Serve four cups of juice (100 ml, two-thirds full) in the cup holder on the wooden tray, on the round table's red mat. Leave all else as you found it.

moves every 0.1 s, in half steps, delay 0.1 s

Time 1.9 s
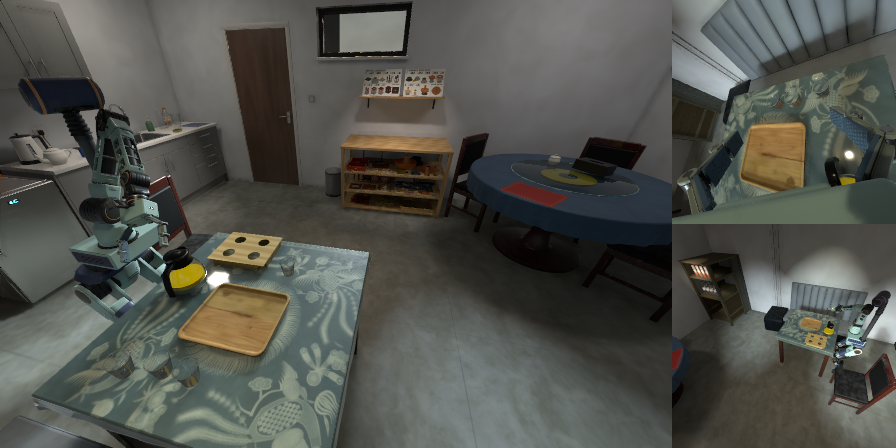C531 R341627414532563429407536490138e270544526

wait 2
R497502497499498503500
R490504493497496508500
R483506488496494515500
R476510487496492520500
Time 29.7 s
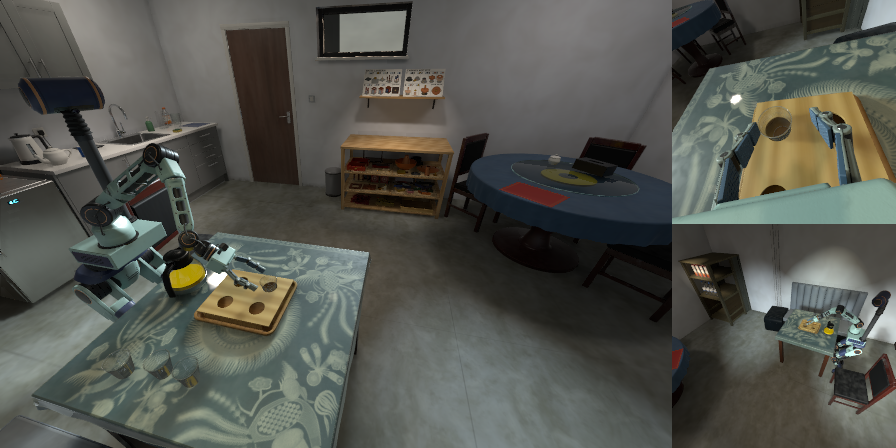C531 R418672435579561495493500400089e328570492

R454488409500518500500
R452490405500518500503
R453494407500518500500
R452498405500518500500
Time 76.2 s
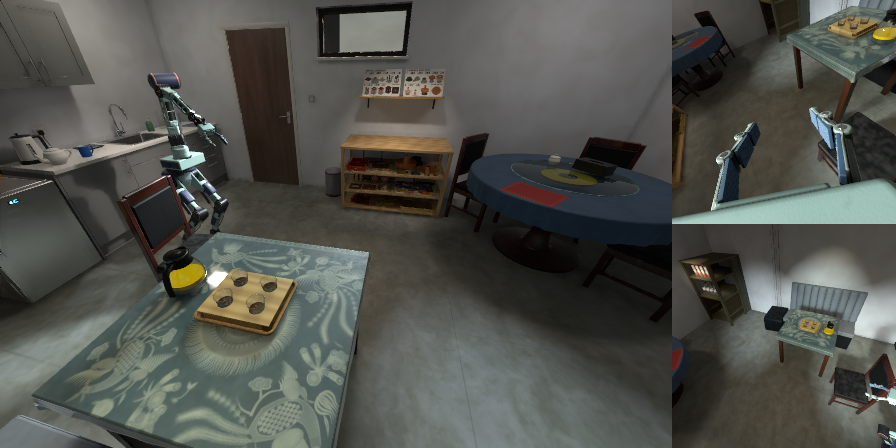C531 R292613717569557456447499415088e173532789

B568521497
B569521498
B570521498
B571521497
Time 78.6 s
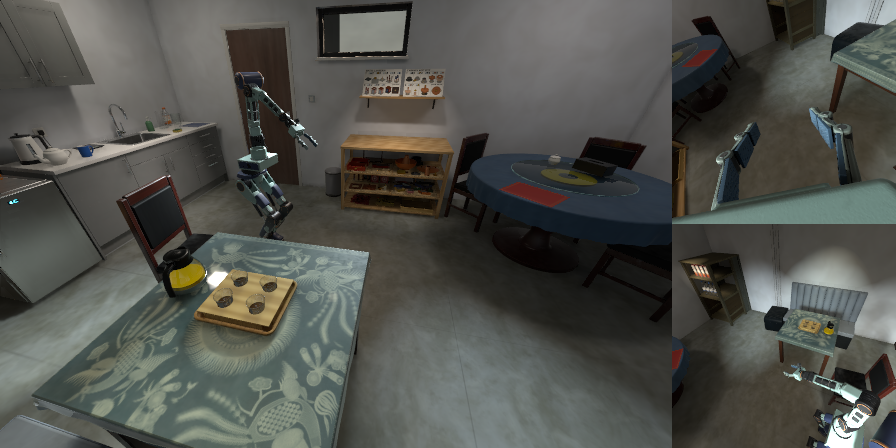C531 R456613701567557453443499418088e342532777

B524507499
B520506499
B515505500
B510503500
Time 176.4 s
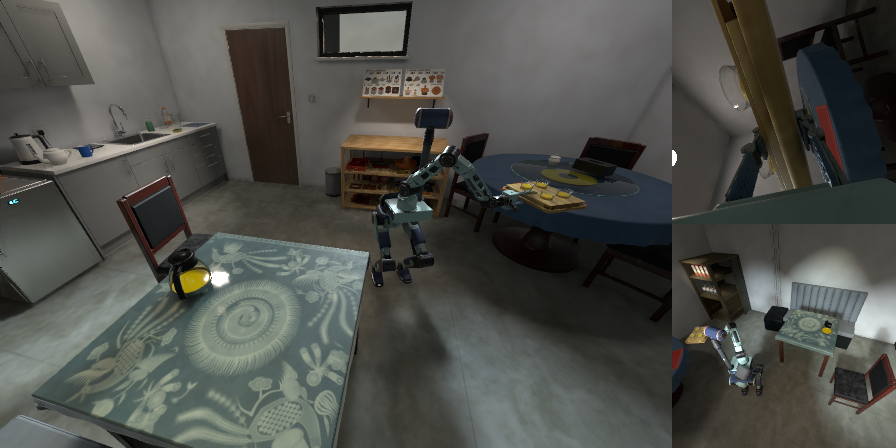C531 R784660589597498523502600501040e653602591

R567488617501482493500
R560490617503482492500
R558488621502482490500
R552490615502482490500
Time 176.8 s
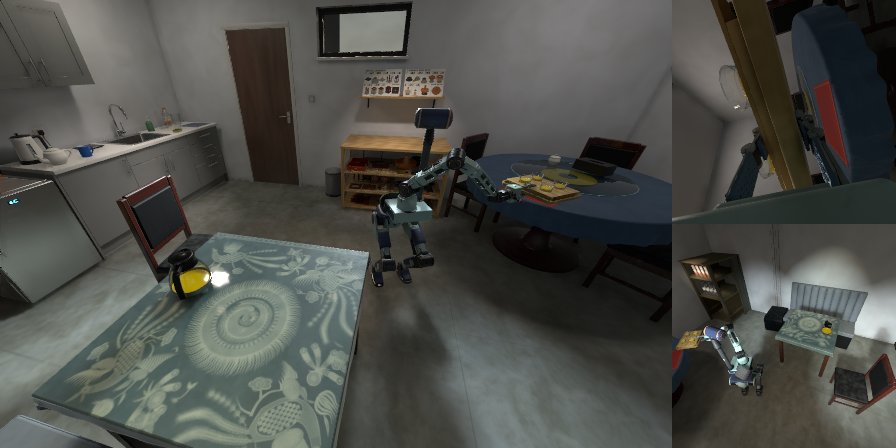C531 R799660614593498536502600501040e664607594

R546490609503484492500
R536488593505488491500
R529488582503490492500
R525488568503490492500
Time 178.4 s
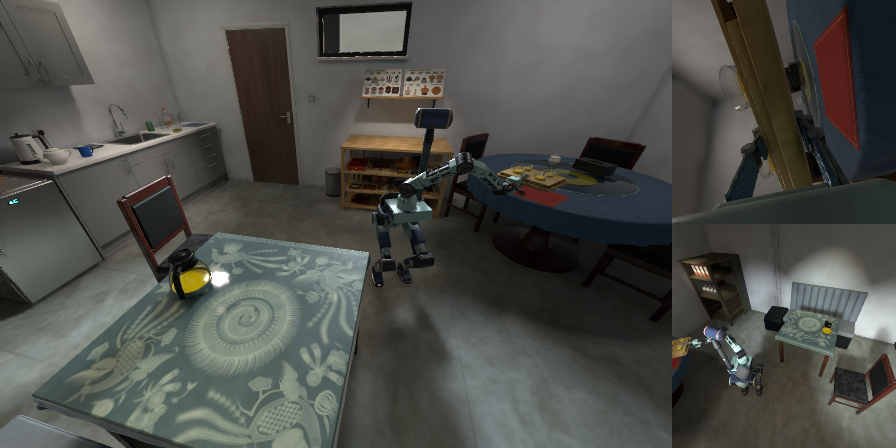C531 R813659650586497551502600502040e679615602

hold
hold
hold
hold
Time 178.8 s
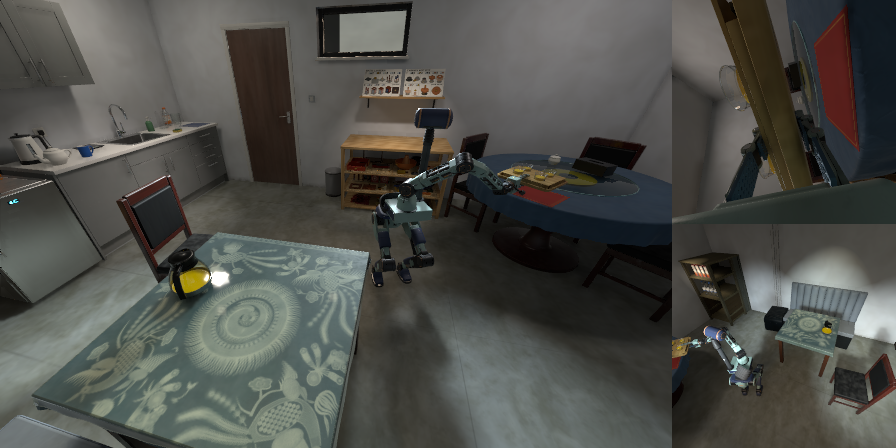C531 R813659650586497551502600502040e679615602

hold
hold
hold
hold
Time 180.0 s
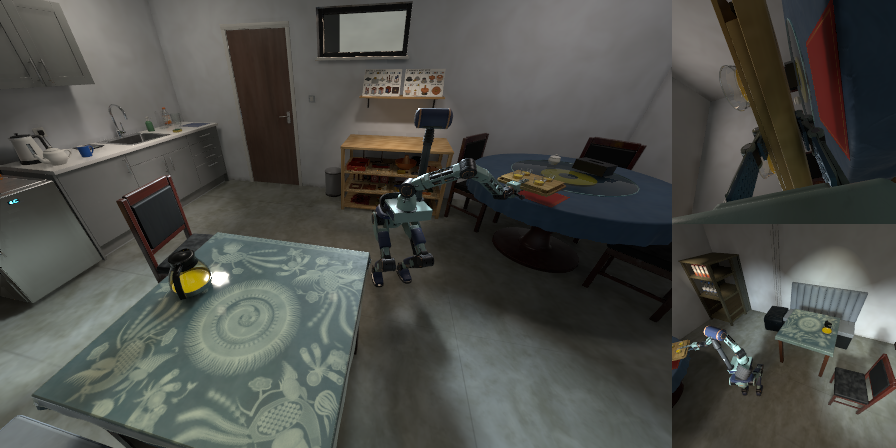C531 R821672656585497552502600502040e688625604

R524554524
R516548517
R510540513
R505532506
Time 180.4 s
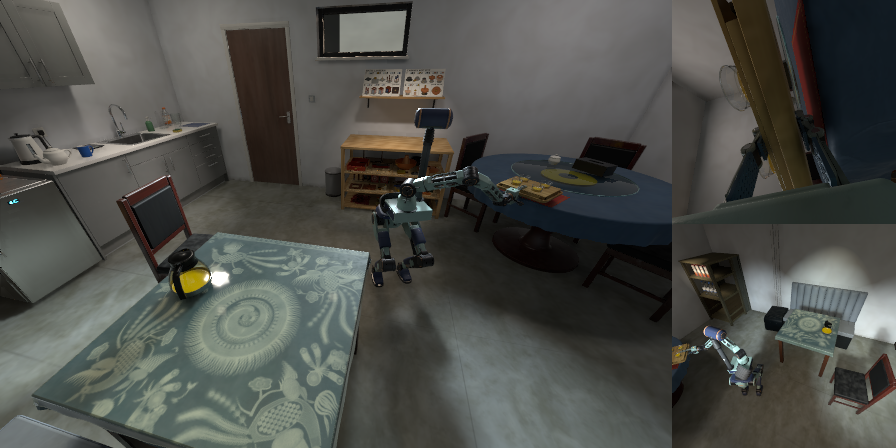C531 R826686662585497553502600502040e696638607

R501524502
R498518501
R498514501
R498508501502498495500
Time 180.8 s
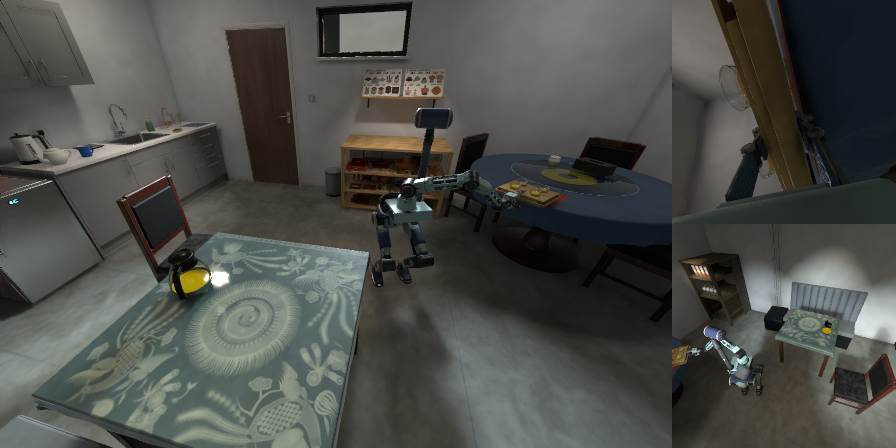C531 R827694662585497553502600502040e699644608

R498504501501500497500
R499500503
R498500501501500497500
R499502498500500500500
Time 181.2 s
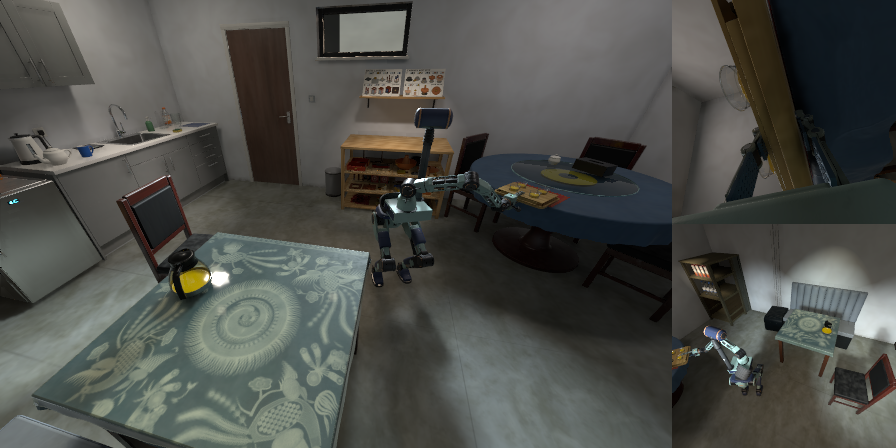C531 R827697663585498553501600501040e699645608

R499502498499500503500
hold
hold
hold
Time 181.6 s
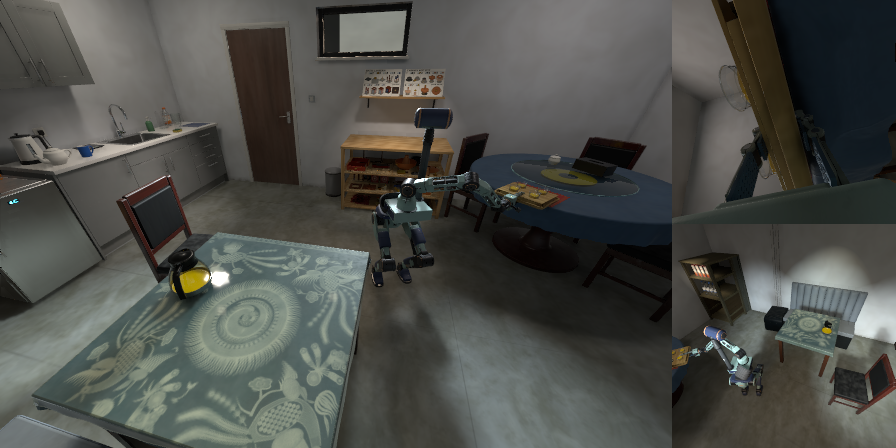C531 R827697663585498553501600501040e699645608

hold
hold
hold
hold
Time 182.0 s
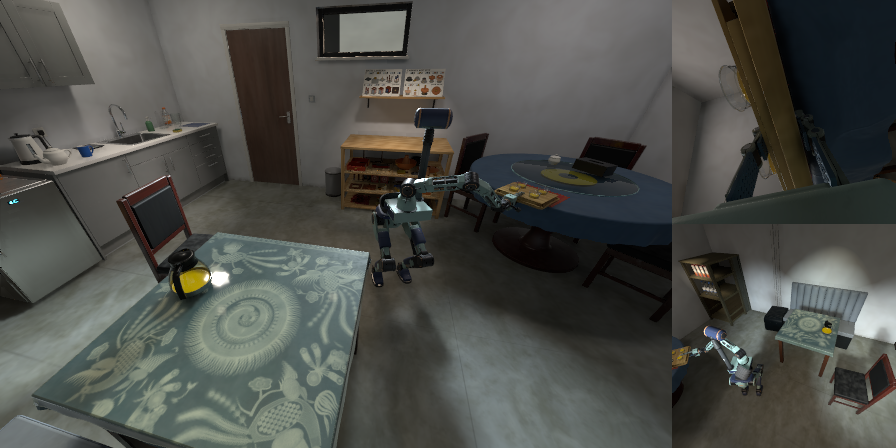C531 R827697663585499553501600501040e699645608

hold
hold
hold
R497500499500500500539
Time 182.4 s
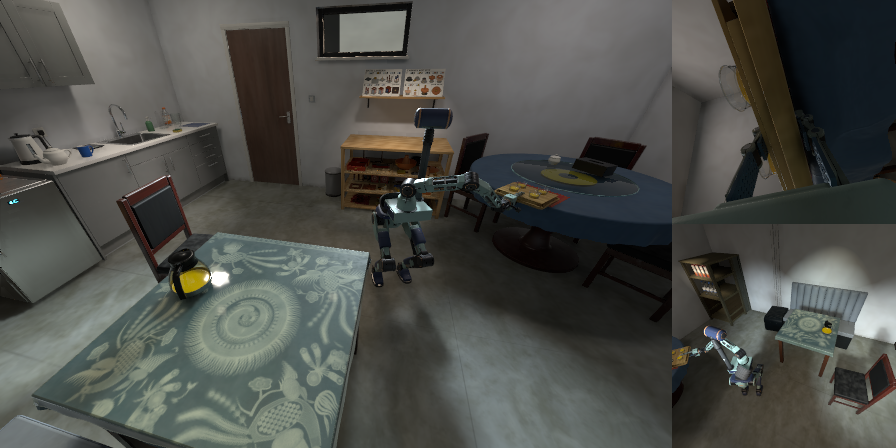C531 R827697663585499553501600501040e699645608

hold
R498500501
hold
hold
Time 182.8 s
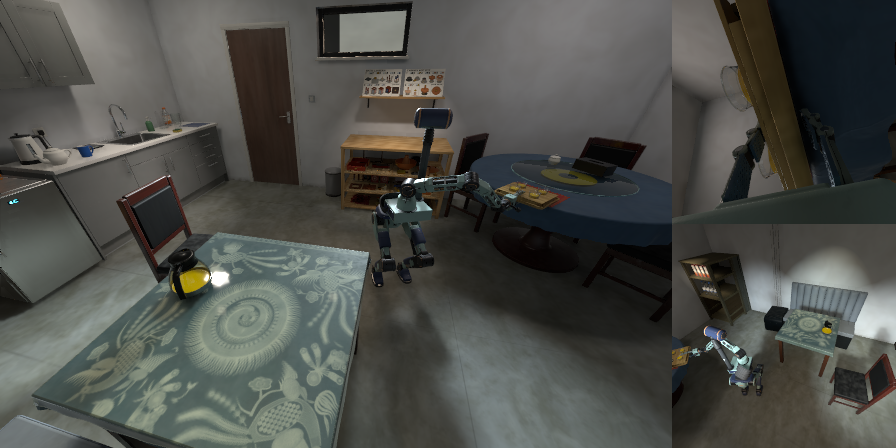C531 R827697662585498553501600501065e699645608

hold
hold
hold
R493500494498500501500
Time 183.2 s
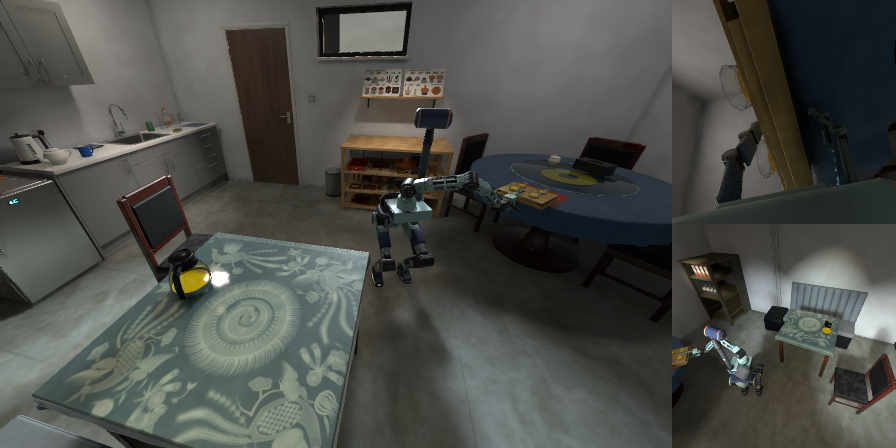C531 R827697663585499553501600501080e699645608

R483502488
R472500482499500503500
R463502477e480480470
R453498469
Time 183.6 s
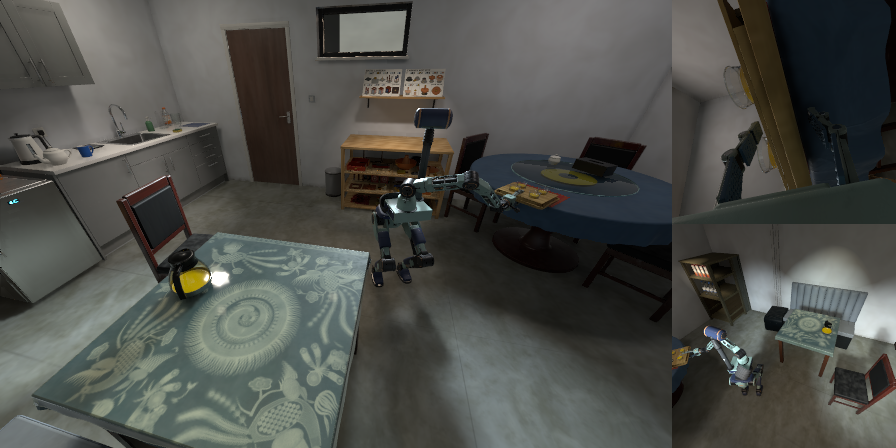C531 R824698660585500553500600500080e698642606

R446500463500498500500
R443498462
R444500464
R452500472
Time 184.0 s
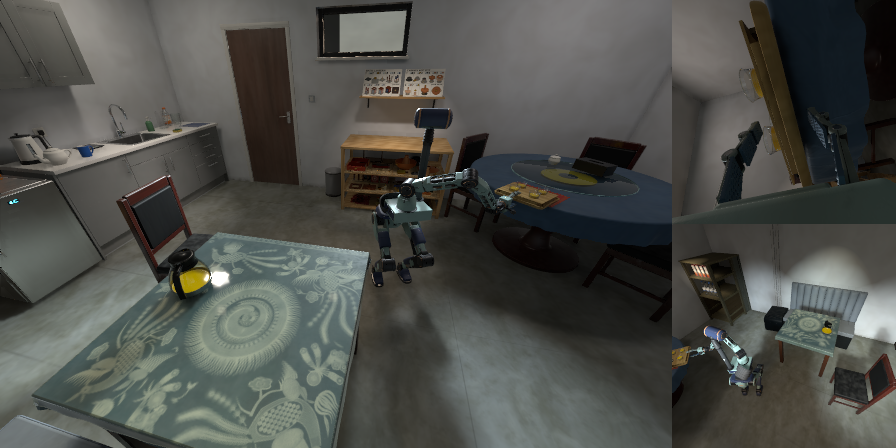C531 R812697653585501553500600500080e691636598

R462500480
R480500489
R494500496
hold
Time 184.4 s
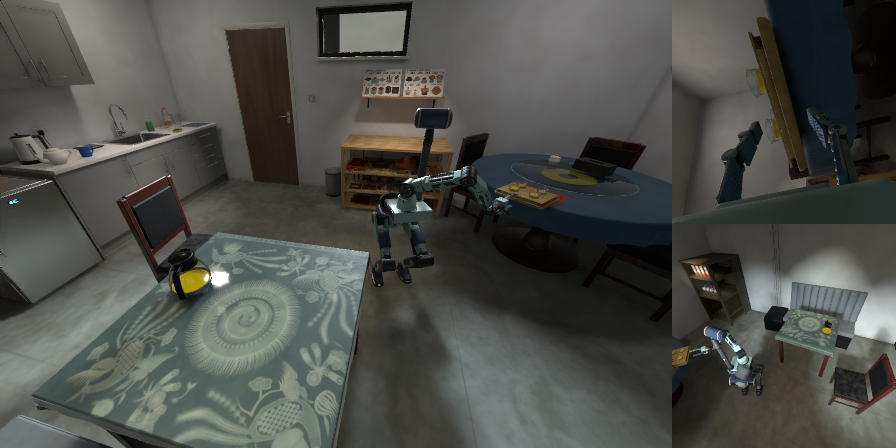C531 R804697648585501553500600500080e687632594

hold
hold
R500500500475500485510
R500500500447500467525
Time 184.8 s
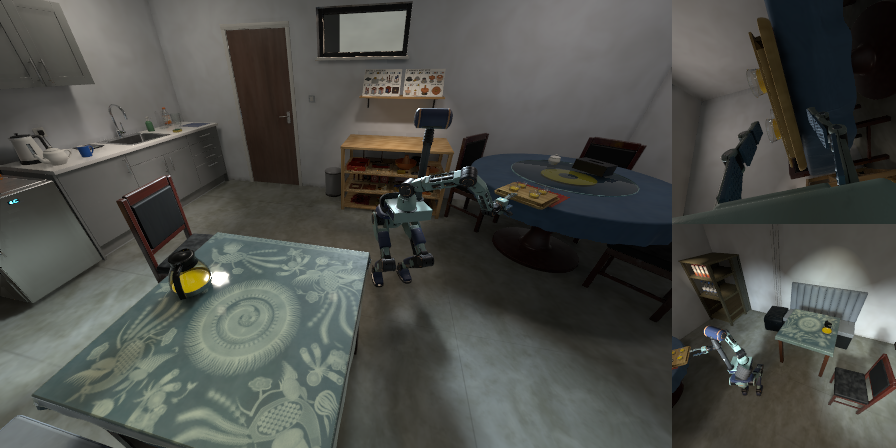C531 R804697648584500554500600500080e687633594

R500500500429500456500
R500500500419500449531
R500500500413500445500
R501500502414498447518
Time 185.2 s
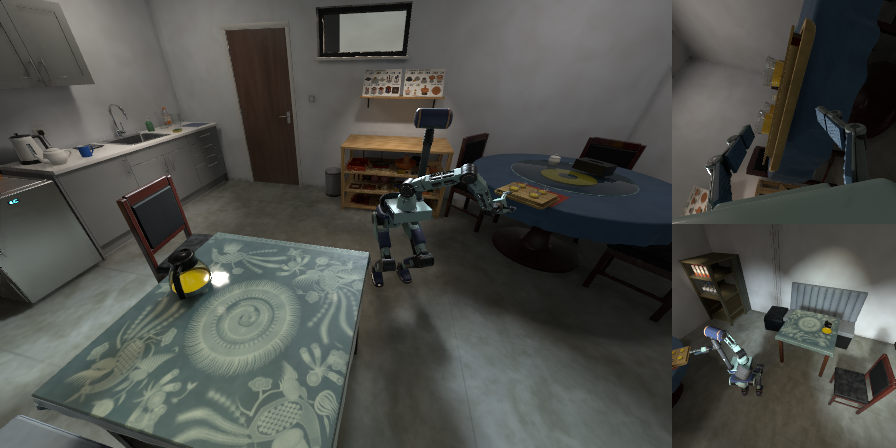C531 R804697648585500553530583453113e689630600

R502500499420500451500
R502500499426500453514
R500500500439500462500
R501500502457500473500
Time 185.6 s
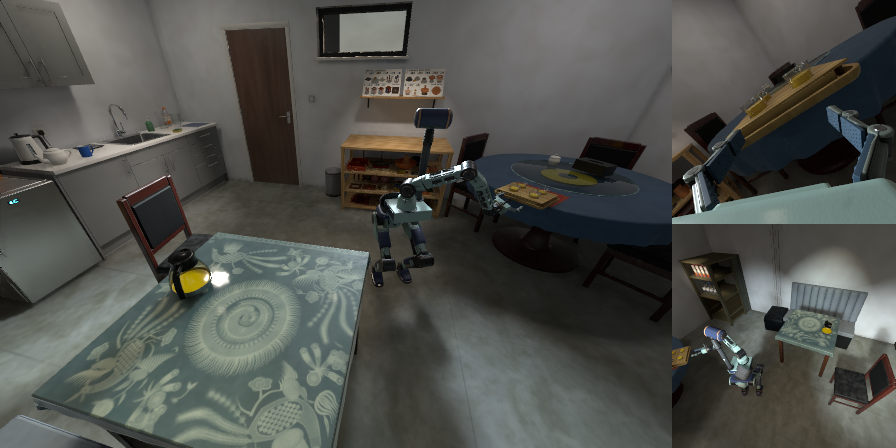C531 R804697648584500554552525418136e691627607

R506500504473500488500
R515502509486500504500
R519502513492500512500
R524504513492500517500
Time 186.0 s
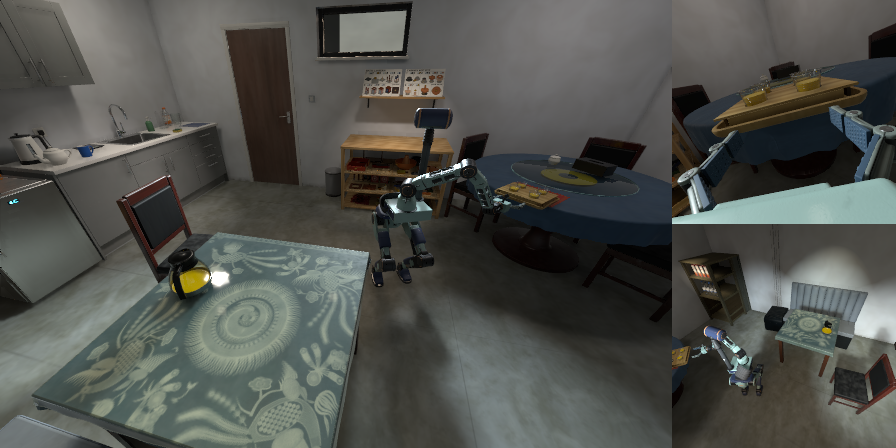C531 R806697649584504553553499415138e692626610

R525504515490500516500
R526502514491502515500
R525500515494502511500
R522500514496502506500
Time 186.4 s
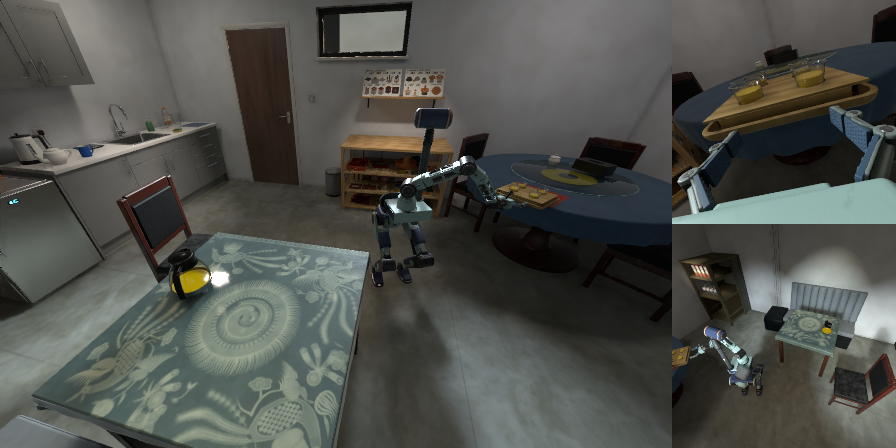C531 R811698652583517553553500416138e692623615

R523502516497500503500
R525502517
R530500517
R537500523
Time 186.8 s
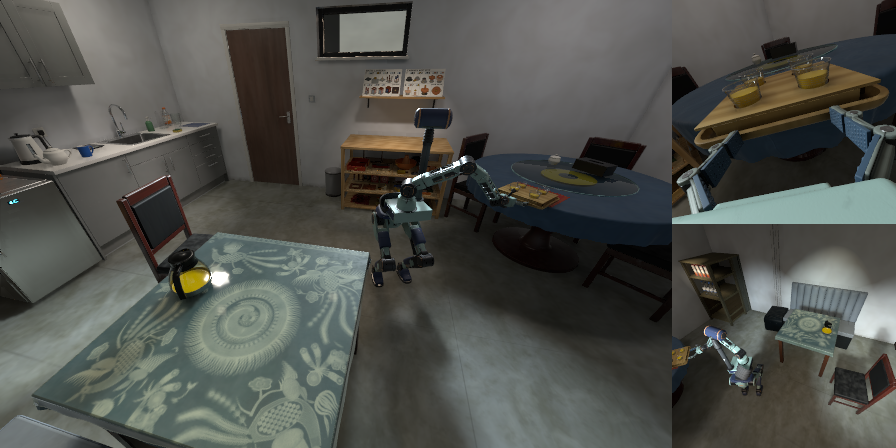C531 R816698655583521552554500416138e693624618

R541500527
R542500529
R539500528
R539500528
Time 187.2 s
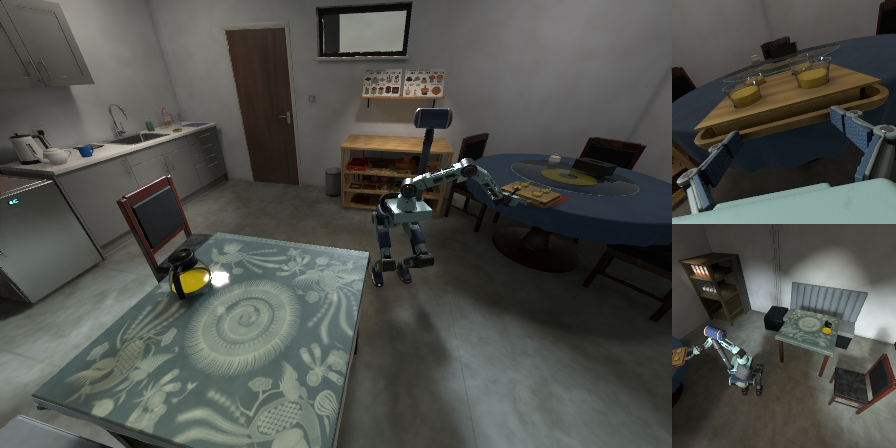C531 R824698660583521552553500415138e697629621

R542500529
R542500529
R541500527
R541500527
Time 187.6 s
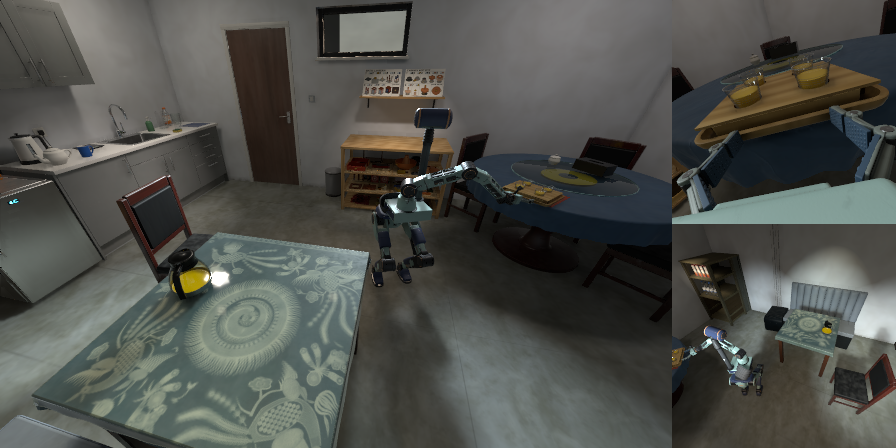C531 R832698665583521552554500416138e701635624

R539500528
R536500525
R530500522
R524500518
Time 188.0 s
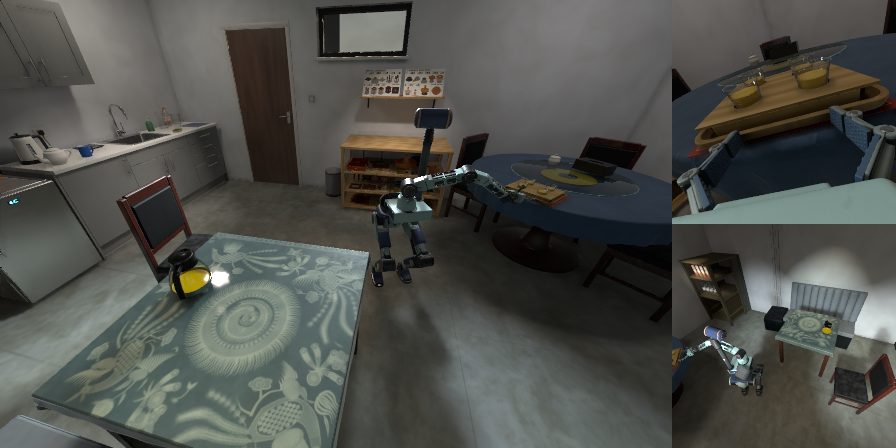C531 R840698670583521552553500415138e704642629

R514500511
hold
hold
hold
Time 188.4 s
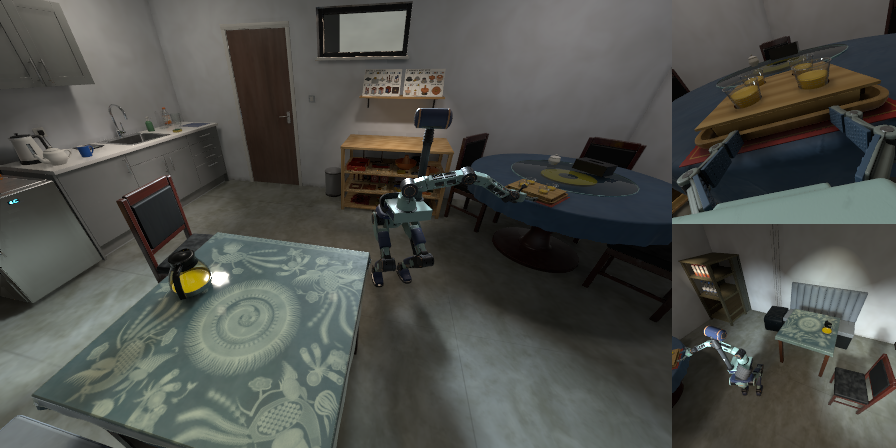C531 R842698672583521552553500415138e705645631

hold
hold
hold
hold
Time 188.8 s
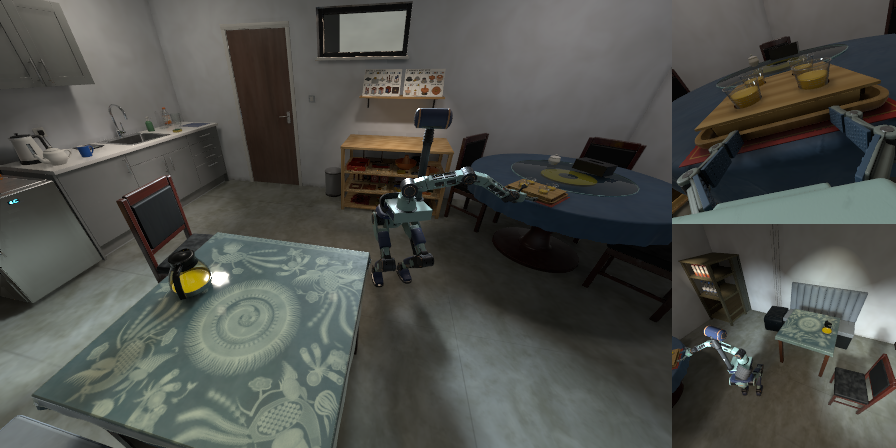C531 R842698672583521552553500415138e705645631

R492502497
R480500489
R469490481498500501500
R466476478497500503500
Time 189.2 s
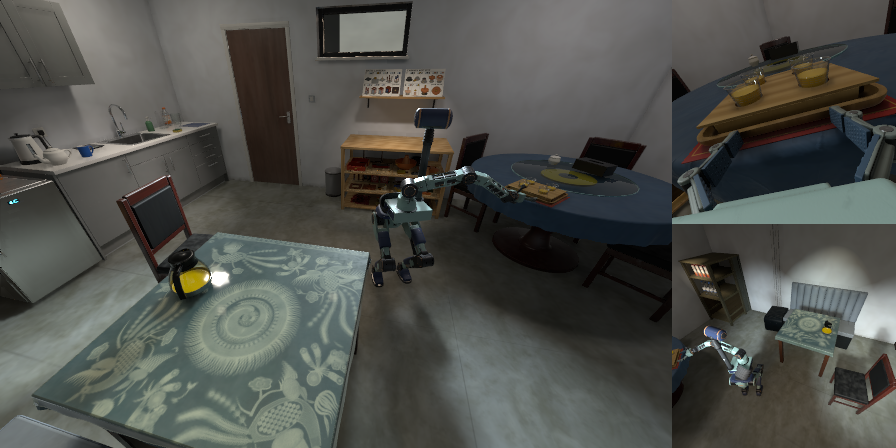C531 R840698671583521552553500415138e704643629

R469456481495500509500
R475438483492500512500
R479416488491500515500
R482406490489500518500
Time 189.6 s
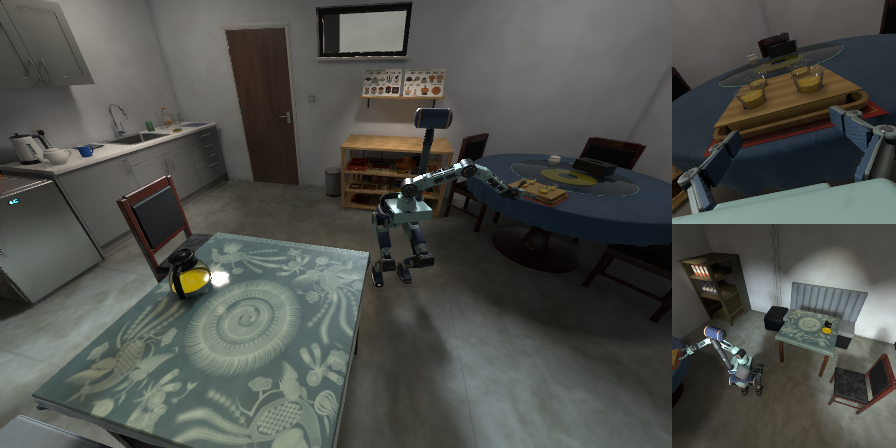C531 R834689666582527551553500415138e699629628

R487404491489500518500
R490410493490500518500
R491426495491500515500
R492444497492500512500
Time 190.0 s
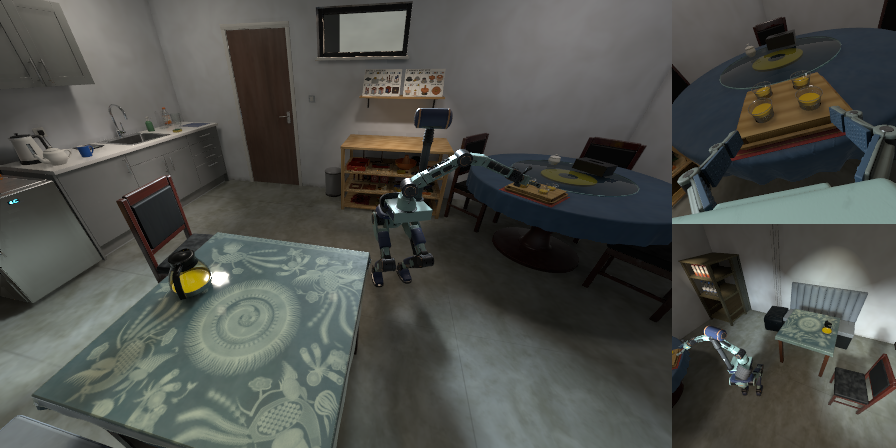C531 R831669664577541548553500415138e692617635

R497472497
R499492498
hold
hold
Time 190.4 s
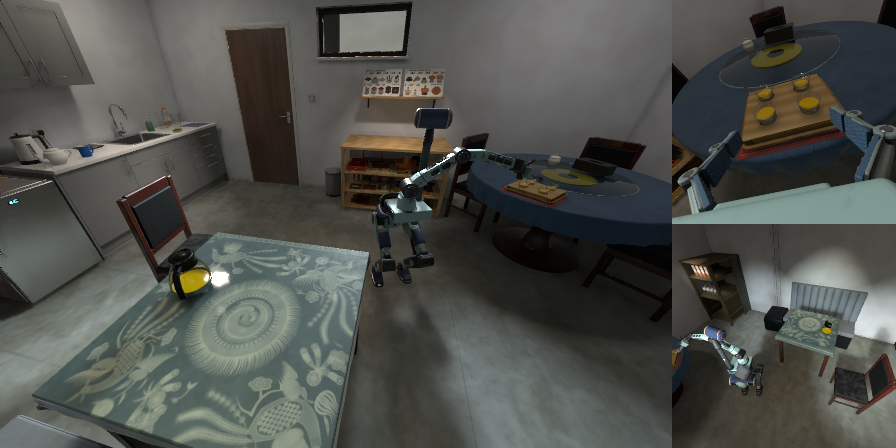C531 R830661664575547547553500415138e691615639

hold
hold
hold
hold
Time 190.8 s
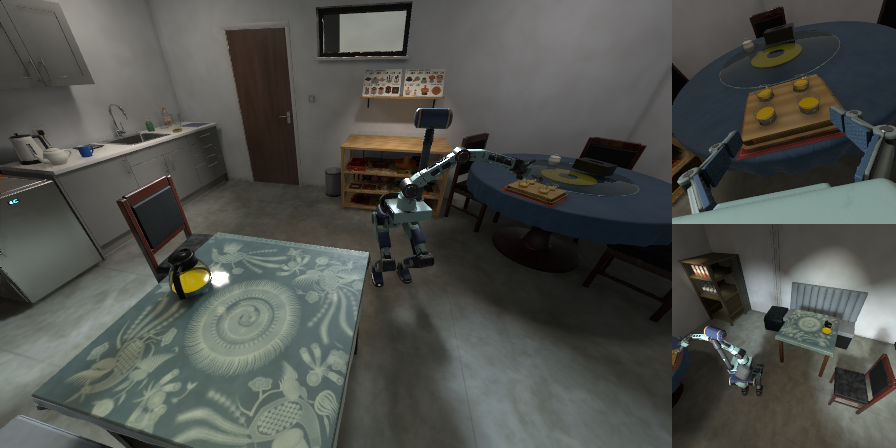C531 R830661664575546547553500415138e691615639

hold
hold
hold
hold
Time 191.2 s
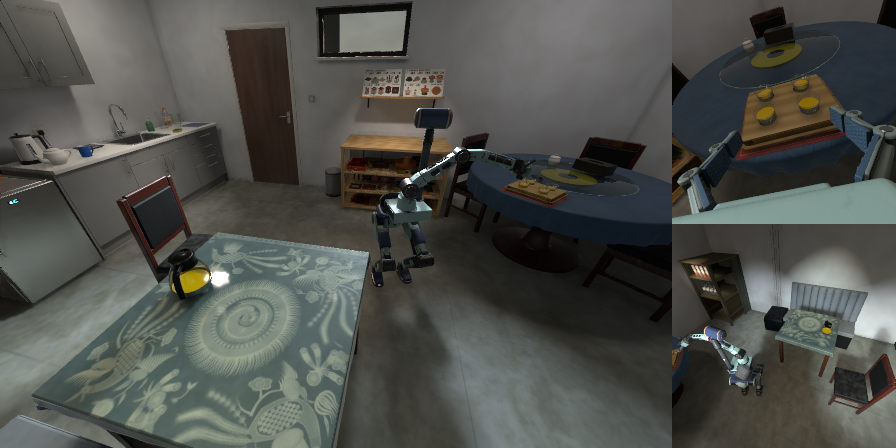C531 R830661664575546547553500415138e691615639

hold
hold
hold
hold
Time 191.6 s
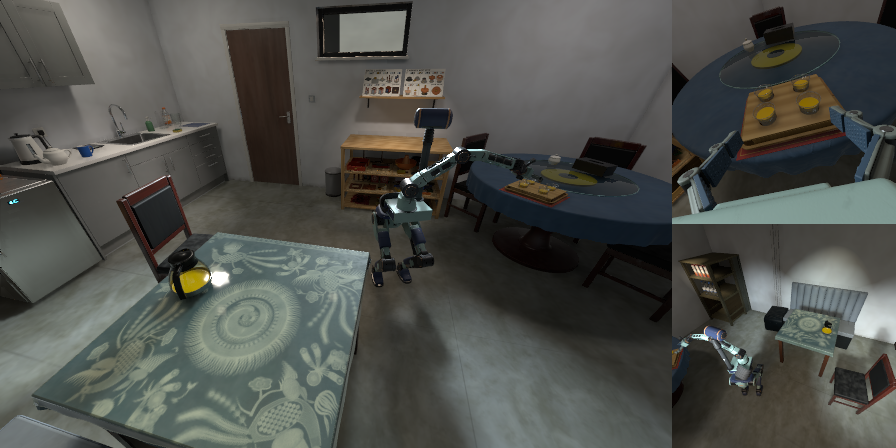C531 R830661664575546547553500415138e691615639

hold
hold
hold
hold
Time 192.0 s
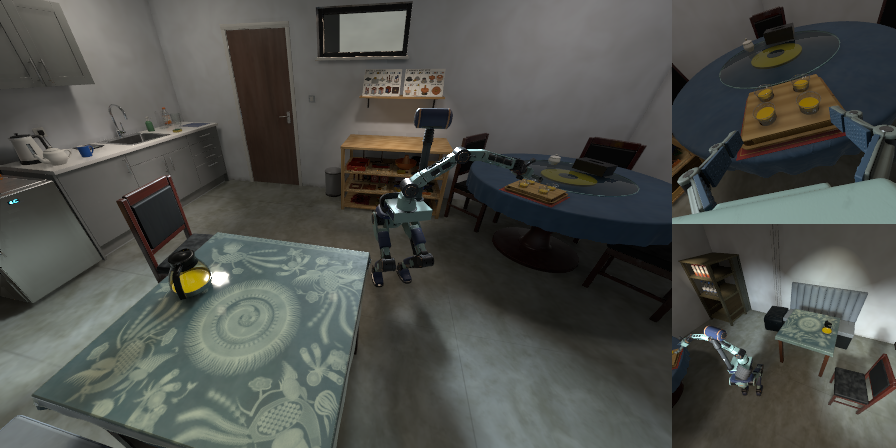C531 R830661664575546547553500415138e691615639

done
